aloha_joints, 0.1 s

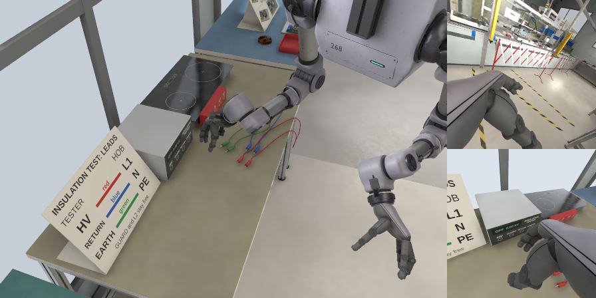R joints -24 0 114 -33 -83 124, 293 -376 222, 42 1 -91, -37 -91 -18, 53, tips 15 12 125, 24 80 126, 5 81 125, -11 40 66, -27 38 59. L joints -30 2 136 134 67 -53, 362 309 330, 83 9 -55, 17 -98 9, 96, tips 15 12 123, 26 -105 124, 5 -106 125, -16 -106 122, -40 -102 103. Torso joints 762. Base. Camera 971 389 1158, -51 -52 -69, -71 71 0
[-0.530, 0.037, 2.381, 2.343, 1.172, -0.923, 1.00, 0.015, 0.012, 0.123, 0.026, -0.105, 0.124, 0.005, -0.106, 0.125, -0.016, -0.106, 0.122, -0.040, -0.102, 0.103, -0.420, 0.001, 1.993, -0.576, -1.457, 2.159, 0.55, 0.015, 0.012, 0.125, 0.024, 0.080, 0.126, 0.005, 0.081, 0.125, -0.011, 0.040, 0.066, -0.027, 0.038, 0.059, 0.762, 0.000, 0.000, 0.000]

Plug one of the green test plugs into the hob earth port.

[-0.529, 0.036, 2.380, 2.341, 1.172, -0.923, 1.00, 0.015, 0.012, 0.123, 0.026, -0.105, 0.124, 0.005, -0.106, 0.125, -0.016, -0.106, 0.122, -0.040, -0.102, 0.103, -0.448, 0.037, 1.950, -0.568, -1.469, 2.095, 0.37, 0.015, 0.022, 0.125, 0.023, 0.070, 0.126, 0.005, 0.070, 0.125, -0.011, 0.039, 0.067, -0.027, 0.038, 0.059, 0.762, 0.000, 0.000, 0.000]
